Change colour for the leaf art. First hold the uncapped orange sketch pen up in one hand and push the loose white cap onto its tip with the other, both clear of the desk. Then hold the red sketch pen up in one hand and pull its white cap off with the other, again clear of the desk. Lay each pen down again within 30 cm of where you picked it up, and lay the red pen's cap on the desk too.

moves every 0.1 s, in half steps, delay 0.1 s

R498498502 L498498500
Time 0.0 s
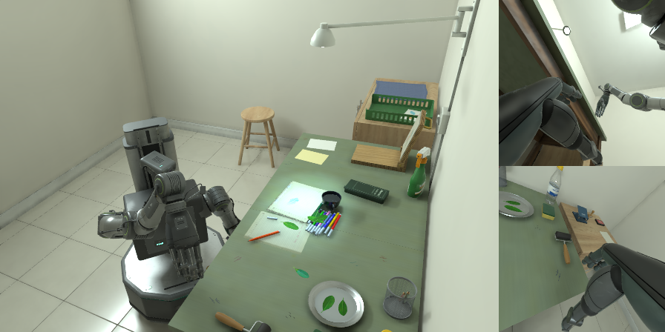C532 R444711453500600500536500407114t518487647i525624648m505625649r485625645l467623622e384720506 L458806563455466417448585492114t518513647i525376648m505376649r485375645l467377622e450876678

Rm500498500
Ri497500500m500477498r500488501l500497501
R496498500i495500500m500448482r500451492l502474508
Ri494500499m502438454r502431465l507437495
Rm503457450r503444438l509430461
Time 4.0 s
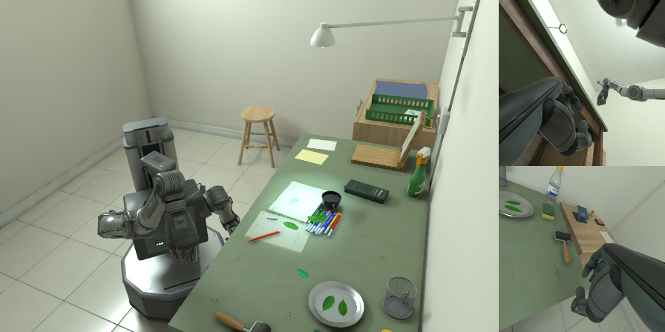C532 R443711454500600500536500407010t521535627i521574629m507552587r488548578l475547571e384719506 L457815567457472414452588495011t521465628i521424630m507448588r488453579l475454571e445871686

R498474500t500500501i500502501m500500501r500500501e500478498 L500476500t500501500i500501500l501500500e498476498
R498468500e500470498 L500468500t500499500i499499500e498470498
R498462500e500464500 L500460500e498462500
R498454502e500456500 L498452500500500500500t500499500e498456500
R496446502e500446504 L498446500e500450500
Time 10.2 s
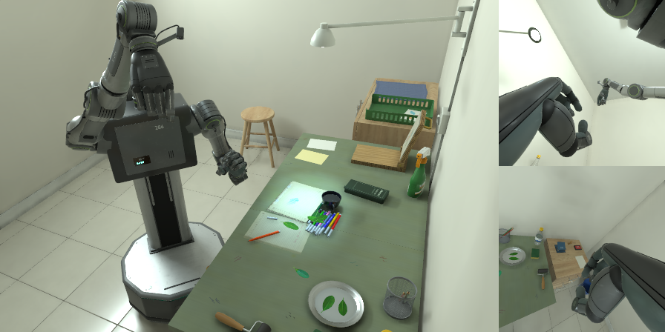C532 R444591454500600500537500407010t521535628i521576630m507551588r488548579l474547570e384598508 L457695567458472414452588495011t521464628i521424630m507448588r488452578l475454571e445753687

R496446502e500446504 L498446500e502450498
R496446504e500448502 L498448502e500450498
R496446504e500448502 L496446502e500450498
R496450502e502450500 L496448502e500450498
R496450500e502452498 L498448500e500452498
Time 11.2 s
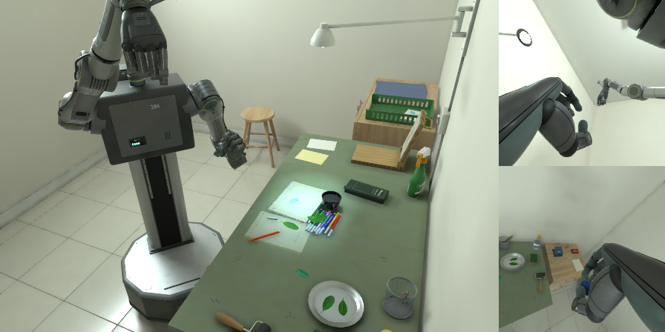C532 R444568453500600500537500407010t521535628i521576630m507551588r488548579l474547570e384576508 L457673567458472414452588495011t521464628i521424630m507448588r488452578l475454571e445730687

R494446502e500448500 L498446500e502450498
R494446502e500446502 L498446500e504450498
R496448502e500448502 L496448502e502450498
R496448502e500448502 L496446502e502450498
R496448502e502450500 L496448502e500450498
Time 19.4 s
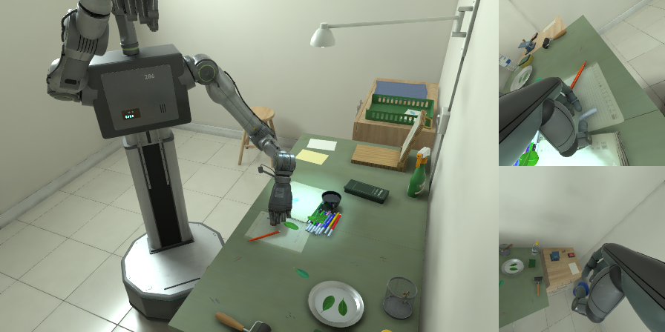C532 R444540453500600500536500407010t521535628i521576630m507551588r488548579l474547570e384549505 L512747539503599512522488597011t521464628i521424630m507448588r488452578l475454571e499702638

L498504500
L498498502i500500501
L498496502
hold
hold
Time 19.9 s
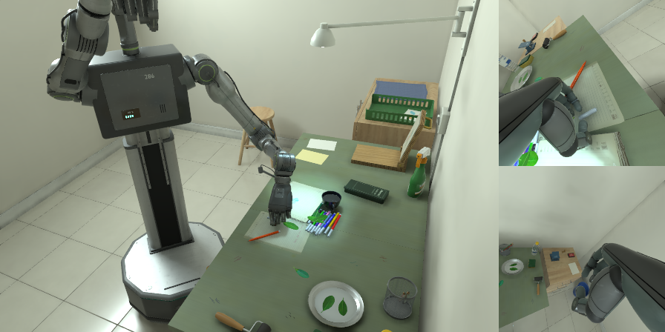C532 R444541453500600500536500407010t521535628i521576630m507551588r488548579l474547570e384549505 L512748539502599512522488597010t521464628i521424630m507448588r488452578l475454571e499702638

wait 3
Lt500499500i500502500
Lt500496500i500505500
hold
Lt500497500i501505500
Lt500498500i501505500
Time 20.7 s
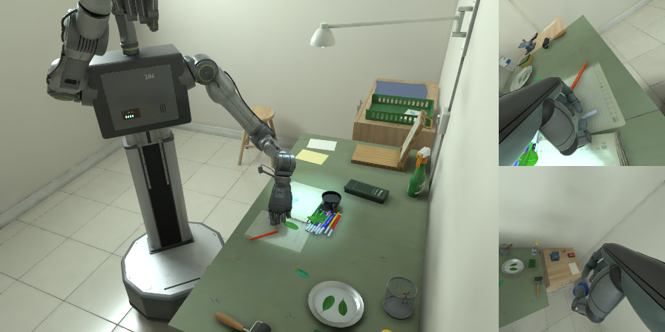C532 R444540453500600500536500407010t521535628i521576630m507551588r488548579l474547570e384549505 L512748539503599512522488597006t521461628i521428630m507448588r488452578l475454571e499702638

Li501505500
Lt500497500i500505500
Lt500497501i500505500
Lt500496500i500505499
Lt500499500i501506499
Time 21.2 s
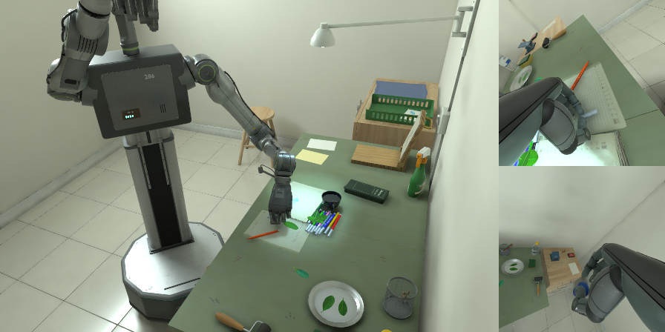C532 R444540453500600500536500407010t521535628i521576630m507551588r488548579l474547570e384549505 L512748539503599512522488597000t521458628i522435630m507448588r488452578l475454571e499702638

Lt500498498i501503498
Lt500495497i501506496m500500497r500500497l500500498
Lt501492497i501507496m500500496l500500497
Lt501492497m500500496r500500496
Lm500500496r500500497l501499497
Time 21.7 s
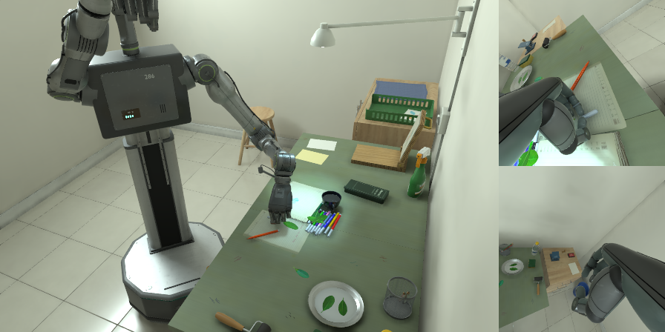C532 R444540453500600500536500407010t521535628i521576630m507551588r488548579l474547570e384549505 L512748539503599512522488597000t521458628i522436630m507448585r488452576l475453569e499702638

Lm500500496r500500497l501499497
Lm500500496r500500497l501499497
Lm500500496r500499497l500500497
R498504502 L498496500m500500496r500499497l500500497
R508522498496492498500 L498492500r500499497
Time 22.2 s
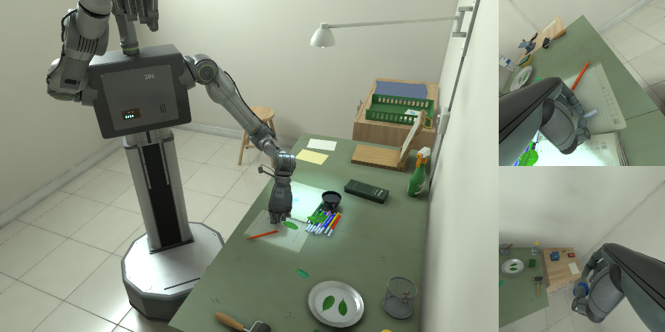C532 R444540453500600500536500407010t521535628i521576630m507551588r488548579l474547570e384549505 L512748539503599512522488597000t521458629i522436631m508448579r489452571l475452564e499702638

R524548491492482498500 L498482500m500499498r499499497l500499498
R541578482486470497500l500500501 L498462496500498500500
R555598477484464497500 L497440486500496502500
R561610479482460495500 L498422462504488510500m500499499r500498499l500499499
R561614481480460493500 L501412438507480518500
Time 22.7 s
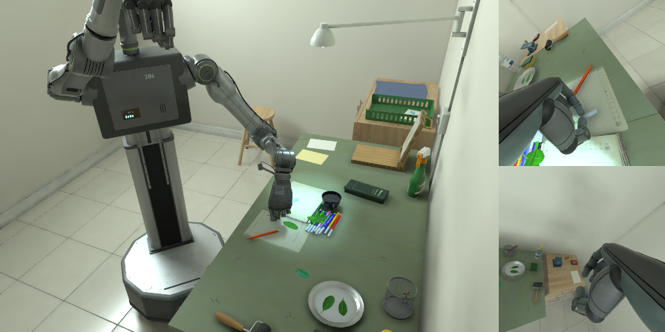C532 R451552450502600493550493414011t521535628i521576630m507551588r488548579l474547571e387566497 L512742538502599512521488597000t521458629i522436631m508447575r488451568l474451561e502701637

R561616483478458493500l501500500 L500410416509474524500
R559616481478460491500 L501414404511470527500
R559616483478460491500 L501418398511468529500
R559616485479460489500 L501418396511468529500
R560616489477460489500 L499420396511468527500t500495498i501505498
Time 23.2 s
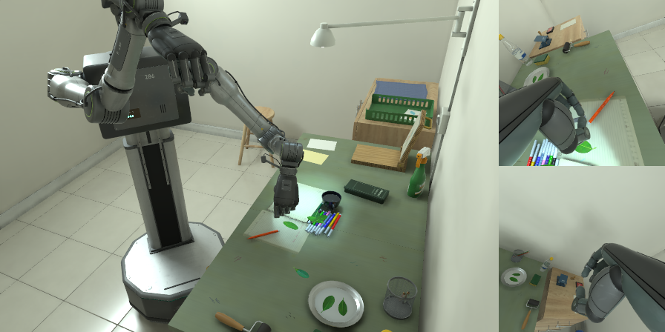C532 R466578444511597477573477436011t521535628i521576630m507551588r488548579l475547571e391598490 L511724521482597517505483598000t521454627i523439629m508446575r488449567l474450561e511695615

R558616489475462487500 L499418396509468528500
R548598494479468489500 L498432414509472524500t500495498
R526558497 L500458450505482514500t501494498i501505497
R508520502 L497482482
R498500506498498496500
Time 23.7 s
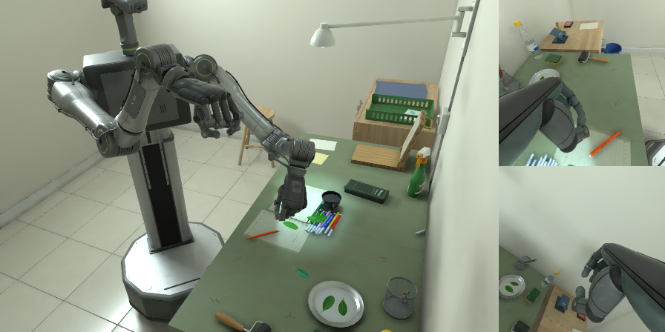C532 R479601441525591467585463461011t521535628i521576630m507551588r488548579l475547571e392623492 L511708500459589519488474596000t521453627i523440629m508446575r488449567l474450561e514686592

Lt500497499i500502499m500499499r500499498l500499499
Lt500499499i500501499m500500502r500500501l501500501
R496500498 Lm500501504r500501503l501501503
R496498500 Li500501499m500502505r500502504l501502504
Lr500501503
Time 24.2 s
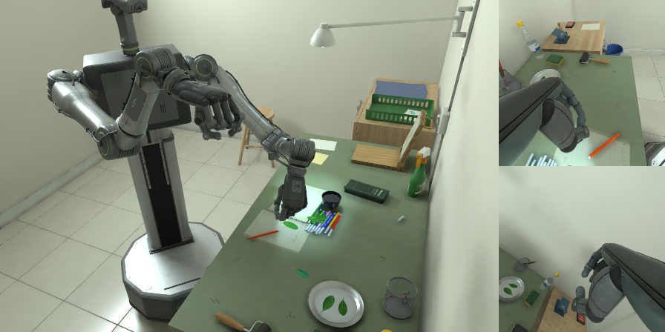C532 R479601442527591467584462463011t521535628i521576630m507551588r488548579l475547571e392625492 L511708500459590518487475596000t521454627i523439630m508447576r488449568l474451562e514686592

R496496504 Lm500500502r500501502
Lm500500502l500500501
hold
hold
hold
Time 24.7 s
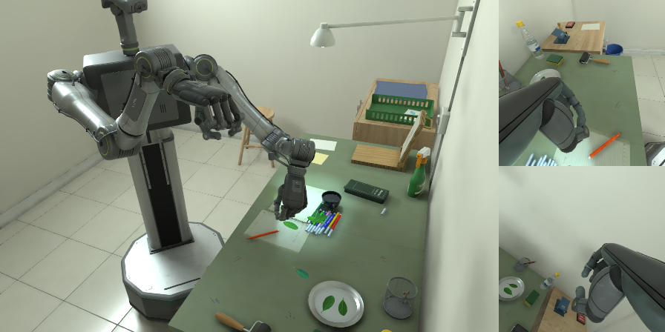C532 R479601442526591467584462462011t521535628i521576630m507551588r488548579l475547571e392625492 L511708500459590518487475596000t521454627i523439630m508448580r488451571l474452565e514686592

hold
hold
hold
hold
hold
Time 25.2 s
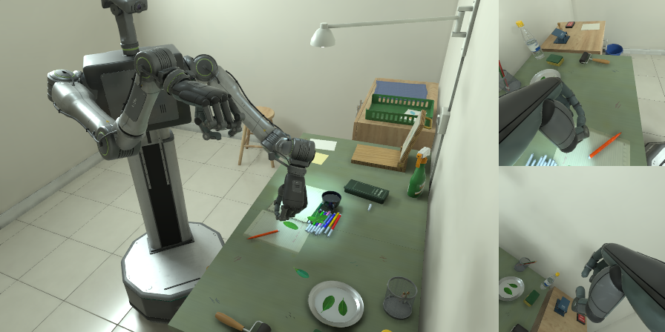C532 R479601442526591467584462462011t521535628i521576630m507551588r488548579l475547571e392625492 L511708500459590518487475596000t521454627i523439630m508448581r488451571l474452565e514686592

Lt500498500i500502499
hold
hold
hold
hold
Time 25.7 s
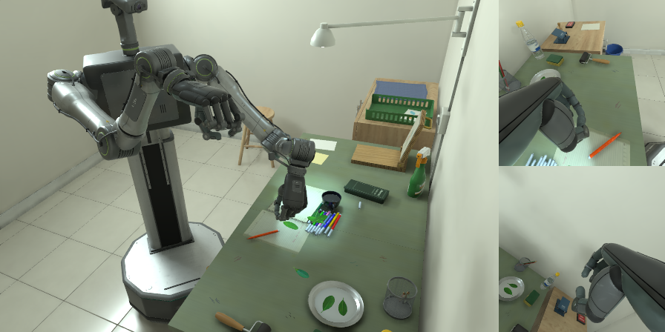C532 R479601442526591467584462462011t521535628i521576630m507551588r488548579l475547571e392625492 L511708500459590518487475596000t521453628i523439630m508448581r488451571l474452565e514686592

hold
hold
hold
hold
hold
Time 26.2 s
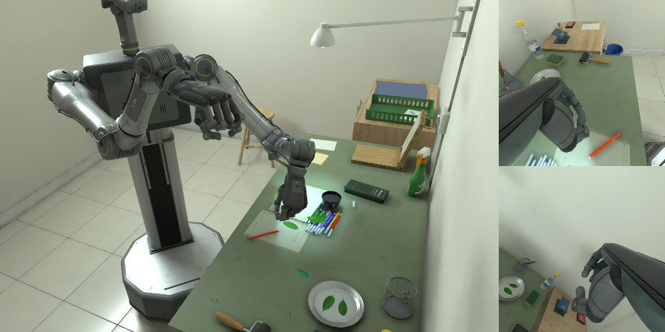C532 R479601442526591467584462462011t521535628i521576630m507551588r488548579l475547571e392625492 L511708500459590518487475596000t521453628i523439630m508448581r488451571l474452565e514686592

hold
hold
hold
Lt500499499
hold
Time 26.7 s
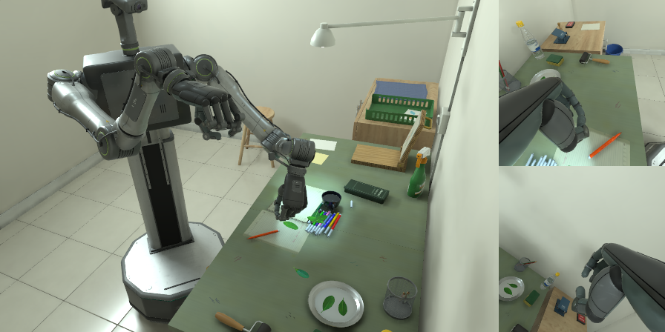C532 R479601442526591467584462462011t521535628i521576630m507551588r488548579l475547571e392625492 L511708500459590518487475596000t521453628i523439630m508448581r488451571l474452565e514686592

L500498504
L517500517500492498500t500501500i500498500m500500502r500500502l501500502
L538504534500484494500t500505500i499492500m500500503r500502503l501502503
L565508555502474490500t500508501i498488500r500502504l501501505
L584512570501468486500t500507500i499490500m500500503r500502504l500501504
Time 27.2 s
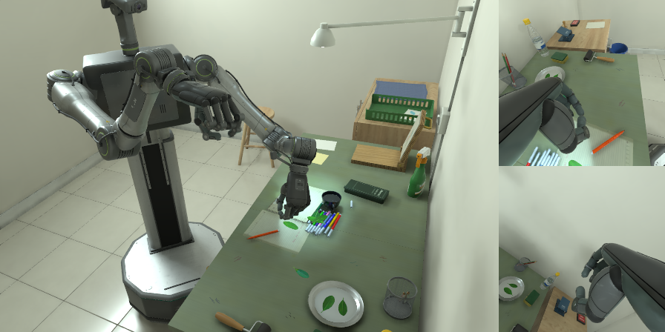C532 R479601441527591467584462462011t521535628i521576630m507551588r488548579l475547571e392625492 L515709503460590515481475595000t521457628i522433629m508448583r489452574l475453567e516686596

L596512577501464484500r500500503
L600514581501464484500t500502500m500500503
L600514581501462484500m499500503r500499501
L600514581501462484500
L600514581499462484500
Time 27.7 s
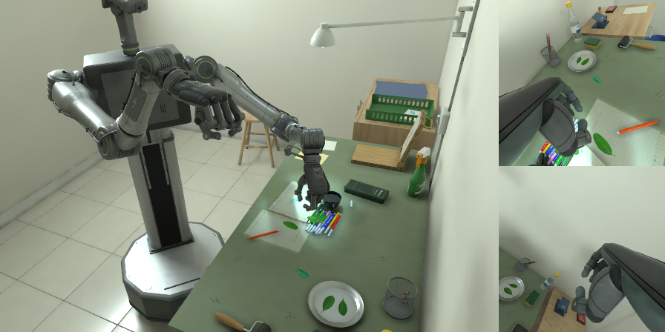C532 R479601442526591467584462462011t521535628i521576630m507551588r488548579l475547571e392625492 L537713520468594507453478585008t520463628i521426630m507448587r489452578l474454571e525680617

L600514581499462482500m500500501
L598514583501462482500
L598514583501462482500
L600514581501462484500
L600514581501462484500
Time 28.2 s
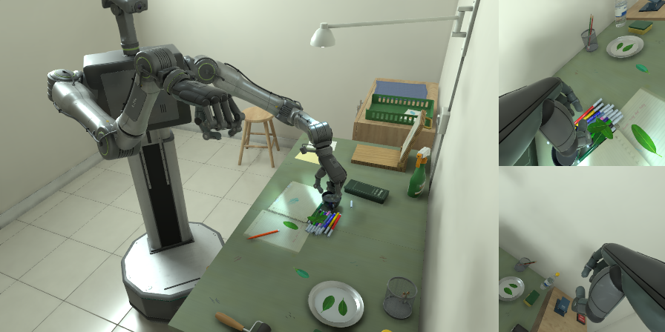C532 R479601442527591467584462463011t521535628i521576630m507551588r488548579l475547571e392625492 L561716538479598499428485567008t520463628i521425630m507449588r489452578l474454571e530671637

L600514581501462484500
L598516581501462482500
L596524579501462482500
L592536576501464482500
L575558562501470486500
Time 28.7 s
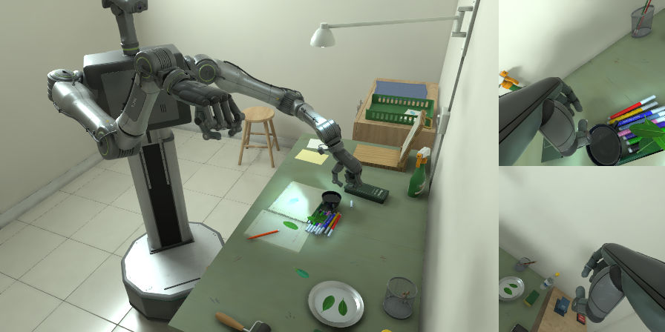C532 R479601442527591467584462462011t521535628i521576630m507551588r488548579l475547571e392625492 L584721555491600495410494543008t520463628i521425630m507449588r489452578l474454571e532664649

L552580547502478490500
L525588529
L509582514500494496500
L498566504
L494548500
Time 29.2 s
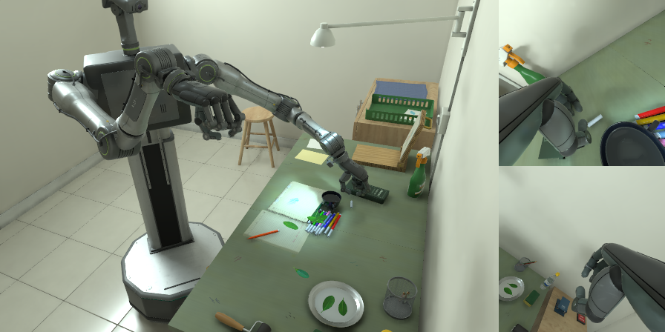C532 R479601442526591467584462462011t521535628i521576630m507551588r488548579l475547571e392625492 L594738563497600495405499532008t520463628i521425630m507449588r489452578l474454571e527672649

L494528500
hold
L496502500500500498500
hold
hold
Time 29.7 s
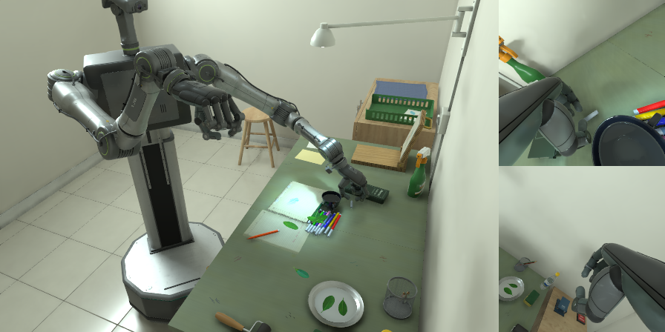C532 R479601442526591467584462462011t521535628i521576630m507551588r488548579l475547571e392625492 L594744563498600495405500531008t520463628i521425630m507449588r489452578l474454571e524676648

L496500502500502500500
L494506502500504500500
L494510502
L496512502
L498512502
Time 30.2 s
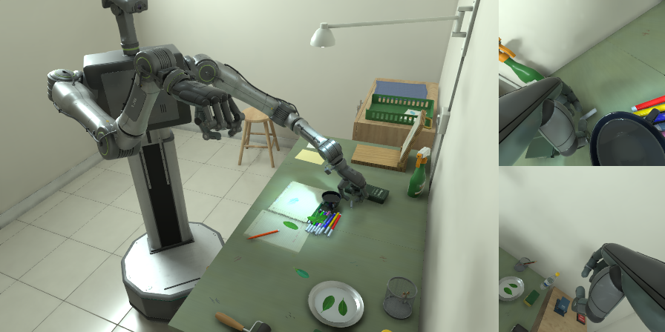C532 R479601442526591467584462462011t521535628i521576630m507551588r488548579l475547571e392625492 L593745563498600495406500533008t520463628i521425630m507449588r489452578l474454571e524677648

L498512500
L498512500
L496508500
L496504502
hold
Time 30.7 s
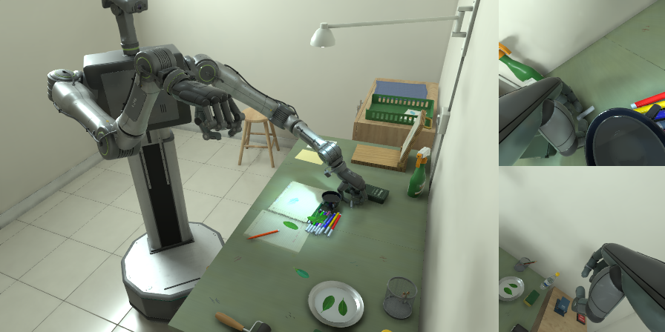C532 R479601442526591467584462462011t521535628i521576630m507551588r488548579l475547571e392625492 L593748563498600495406500533008t520463628i521425630m507449588r489452578l474454571e523679647

L498500502
Lt500499500i499501500
Lt500496500i500505500
hold
Lt500497500i500504500
Lt500498500i500504500
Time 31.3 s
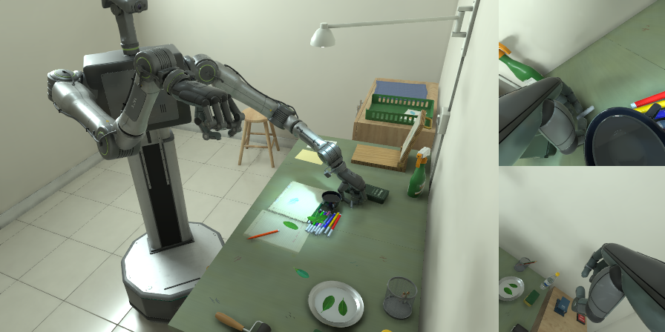C532 R479601442526591467584462462011t521535628i521576630m507551588r488548579l475547571e392625492 L593749563498600495406500533002t520459628i522430629m507449588r489452578l474454571e522679646

Lt500498500i500504500
Lt500497500i500504500
Lt500496500i500504500
Lt501500500i500501500
Lt501498498i501502498m500500498r500500499l501500499
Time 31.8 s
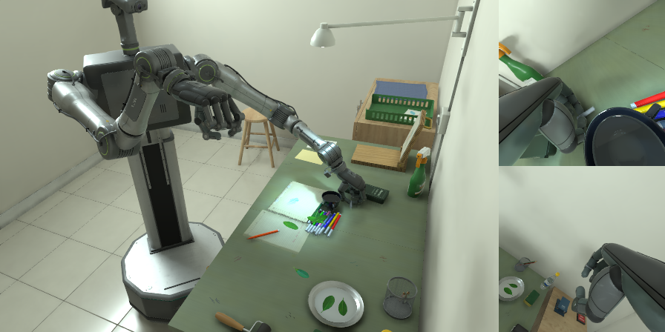C532 R479601442526591467584462462011t521535628i521576630m507551588r488548579l475547571e392625492 L593748563498600495406500533000t520456628i522433630m507449588r489452578l474454571e522679646

Lm500500496r500500497l501499497
Lt500497499i500503499r500500496
Lm500500496l500500497
Lm500500496r500499497l500500497
hold
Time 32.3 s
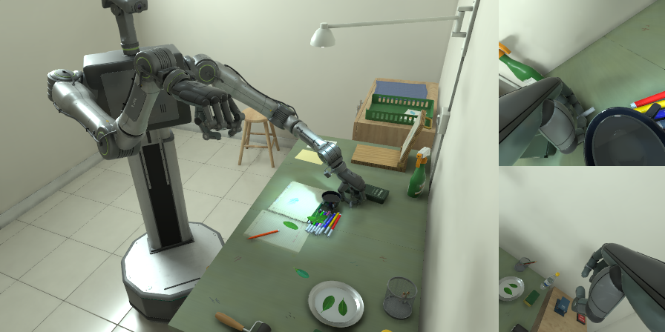C532 R479601442526591467584462462011t521535628i521576630m507551588r488548579l475547571e392625492 L593749563498600495406500533000t521456627i522434629m507448583r489452574l475453567e522679646

Lt500497499m500499498r499499498l500499498
R498502502 L498496502
R506520500494494496500 L498492502
R518542499490488494500 L498482502
R530568497483482489500 L498460500
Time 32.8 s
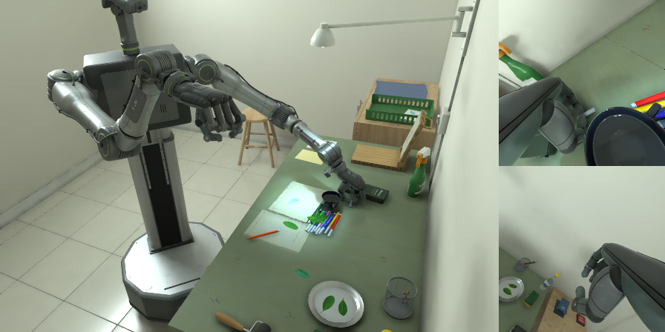C532 R480603441528590466585460465011t521535628i521576630m507551588r488548579l475547571e392626492 L593748563498600495406500533000t520456627i522434629m507448580r488451572l474452565e523679647

R538586494479478487500 L496436496500502500500
R542600494475474485500 L489408487500502502500
R544606492473474485500 L481392475498502506500
R544608492473472483500 L470388455497504512500
R546606492475472483500 L457398438495506516500
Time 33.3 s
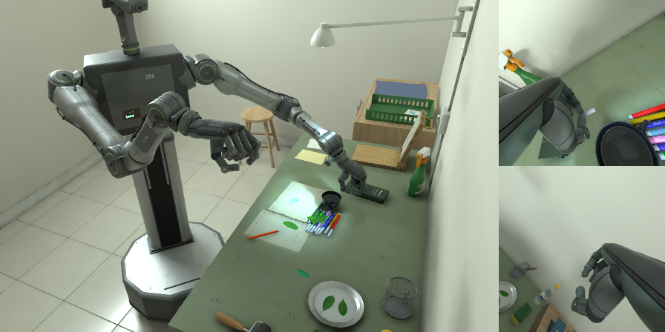C532 R490623439542580458585449488011t521535628i521576630m507551588r488548579l475547571e391644498 L591732560496600494406499534000t520456627i522434629m507448580r488451572l474452564e527671650

R544602492475474483500 L446414421493508520500
R542596492477476485500 L439430409493508522500
R536586492479478487500 L437438403493508524500
R530572493483482489500 L433442401493508524500
R522556495488486491500 L433444401491508524500
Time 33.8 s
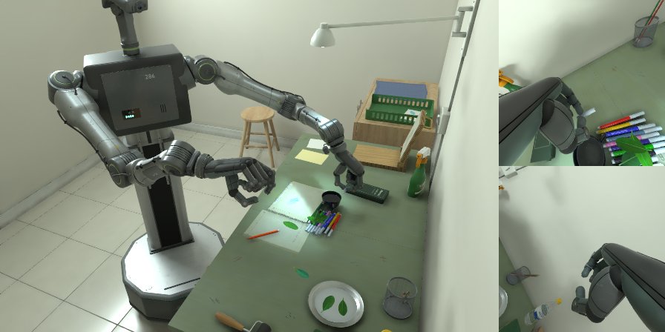C532 R501644437559567454579440514011t521535628i521576630m507551588r488548579l475547571e389657503 L579715542481598490409486539000t520456627i522434629m507447580r488451572l474452564e533666640

R514542497490488493500 L433444401491510524500
R506522500 L435444401491510524500
L433444401491508524500
L433446401491508524500
R496496504500500498500 L433446401491508524500
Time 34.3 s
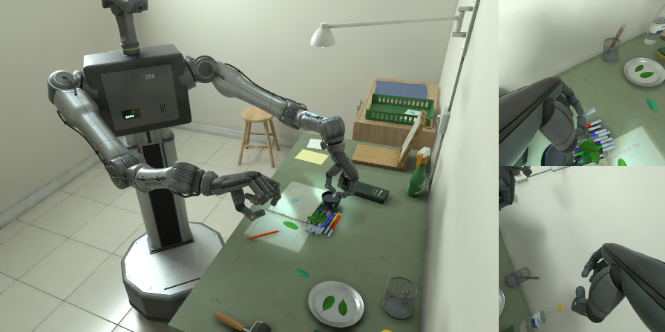C532 R505652436564562454576438522011t521535628i521576630m507551588r488548579l475547571e388658503 L564703519462591486416472546000t520456627i522434629m507447580r488451572l474452564e534668621

L433446403493508522500
R496498502 L435446403493508522500
L433446401491508522500
L433446401491508524500
L433446401491508524500
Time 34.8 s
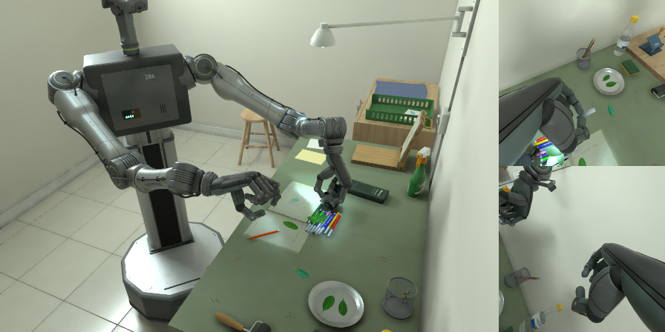C532 R505652436564561454575438522011t521535628i521576630m507551588r488548579l475547571e388658504 L549692497445582484425461553000t520456627i522434629m507447580r488451572l474452564e531668599

R496496504 L433446401491508522500
L433448403491508522500
L433448403491508522500
L433448401491508522500
L433448401491508522500
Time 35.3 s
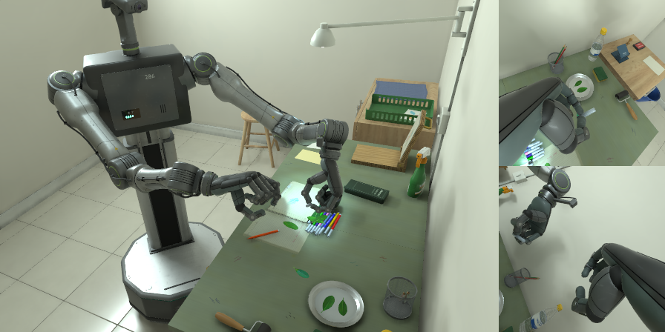C532 R505652436564561454575438522011t521535628i521576630m507551588r488548579l475547571e388658504 L534680474430569483437451560000t520456627i522434629m507447580r488451572l474452564e525664576

L433448401491508522500
L433448403491506522500t501497499i500504499r500499499
L433448405491506522500
L435450409493506520500
L442456419493506518500
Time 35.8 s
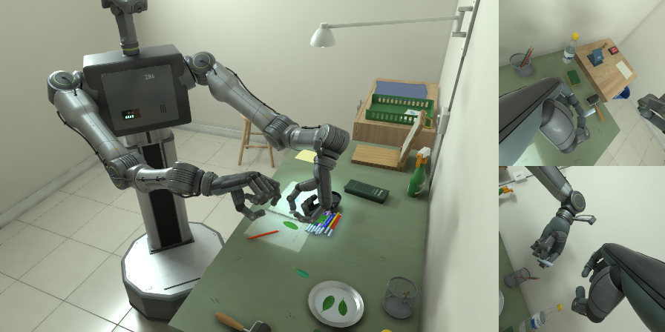C532 R505652436564561454575438522011t521535628i521576630m507551588r488548579l475547571e388658504 L519669452418554484451445567000t520456628i522434630m507448580r488451571l474452564e517654556

L449462430495504516500
L459470446495502512500
L470476459496502508500
L481484477
L490490493498500502500
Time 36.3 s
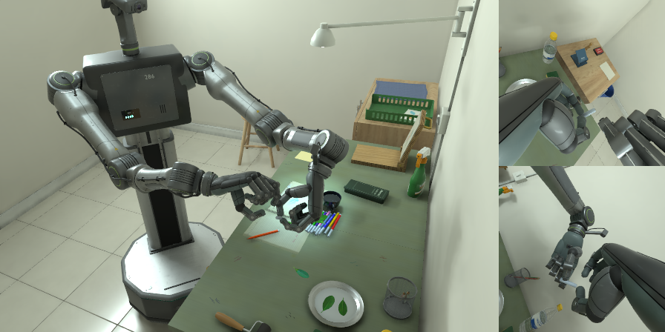C532 R505652436564561454575438522011t521535628i521576630m507551588r488548579l475547571e388658504 L509662438411544486460442571000t520456628i522434630m507448580r488450571l474452564e509643542

hold
L496498504
hold
hold
hold
L494496504
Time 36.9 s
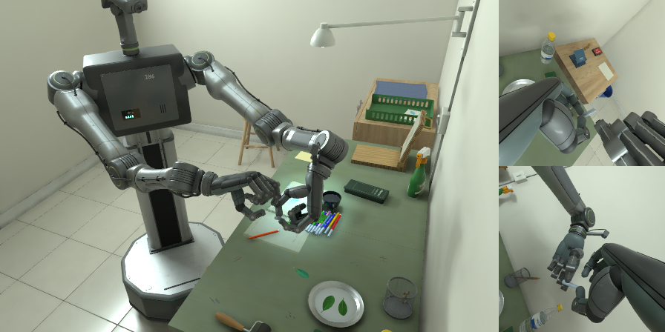C532 R505652436564561454575438522011t521535628i521576630m507551588r488548579l475547571e388658504 L509661438411544486460442571000t520456628i522434630m507448580r488450571l474452564e509642541

R494496504 Lt501496499i501504498
L494496504
hold
R496496504
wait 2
R510508494
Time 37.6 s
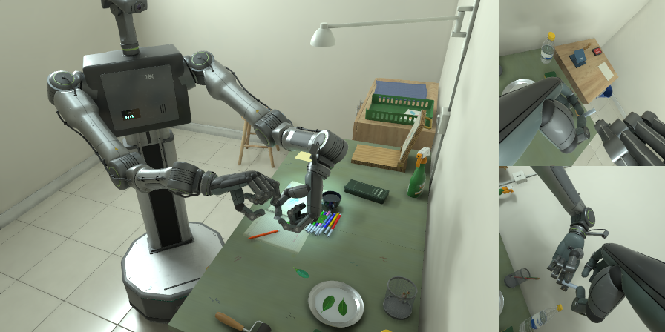C532 R505652436564561454575438522011t521535628i521576630m507551588r488548579l475547571e388658504 L508661438411544485460442571000t521456628i522434630m507448580r488450571l474452564e509642541

R523520485500500498500
R527526481
R521522485
R510512492
hold
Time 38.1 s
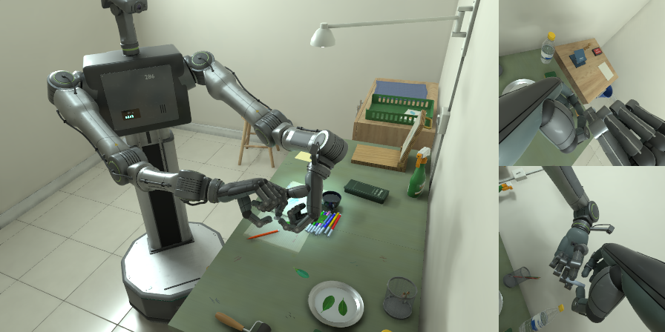C532 R510656433565561455575437522011t521535628i521576630m507551588r488548579l475547571e391652502 L508661438411544485460442571000t521456628i522434630m507448580r488450571l474452564e509642541

hold
Rt500502500i500498500
Rt500505500i500495500
Ri500495500
Ri500495500
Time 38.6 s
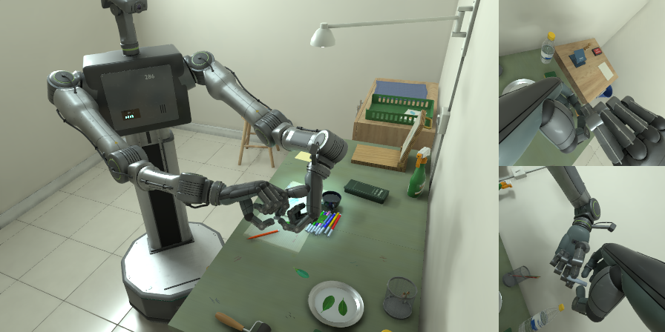C532 R510657432565561454575437522007t521537628i521574630m507551588r488548579l475547571e391650501 L508661438411544486460442571000t521456628i522434630m507448580r488450571l474452564e509642541

Ri501495500
Rt500501500i501495500
Rt500503500i501495500
Rt500504500i500495500
Rt500500499i500497499
